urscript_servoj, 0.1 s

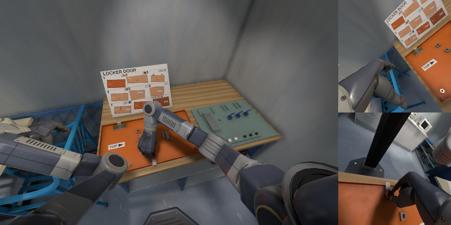R joints 0 51 -52 57 73 -107 -108, 416 12 53, -1 0 -100, -91 42 0, 0, tips 15 36 125, 16 58 125, 7 44 74, -10 41 66, -22 39 60. L joints -12 50 55 113 -17 -114 -53, 449 352 222, 0 0 -100, -100 0 0, 96, tips 15 12 123, 21 -106 124, 4 -106 125, -13 -107 122, -28 -104 102. Torso joints 606. Base. Camera 113 -14 667, 67 -13 -73, -19 -98 0
servoj([0.0072, 0.8890, -0.9054, 0.9940, 1.2712, -1.8695, -1.8811]) # right
rq_move(254) # right
set_thumb([0.015, 0.036, 0.125]) # right
set_index([0.016, 0.058, 0.125]) # right
set_middle([0.007, 0.044, 0.074]) # right
set_ring([-0.010, 0.041, 0.066]) # right
set_little([-0.022, 0.039, 0.060]) # right
servoj([-0.2021, 0.8741, 0.9592, 1.9792, -0.2913, -1.9975, -0.9322]) # left
rq_move(0) # left
set_thumb([0.015, 0.012, 0.123]) # left
set_index([0.021, -0.106, 0.124]) # left
set_middle([0.004, -0.106, 0.125]) # left
set_ring([-0.013, -0.107, 0.122]) # left
set_little([-0.028, -0.104, 0.102]) # left
set_torso([0.606])
set_base([0.000, 0.000, 0.0000])

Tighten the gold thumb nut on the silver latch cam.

servoj([0.0537, 0.8277, -0.8796, 1.0521, 1.2411, -1.8095, -1.7671]) # right
rq_move(253) # right
set_index([0.015, 0.059, 0.126]) # right
set_middle([0.007, 0.044, 0.073]) # right
servoj([-0.2030, 0.8743, 0.9587, 1.9793, -0.2920, -1.9978, -0.9313]) # left
set_base([0.000, 0.000, 0.0003])
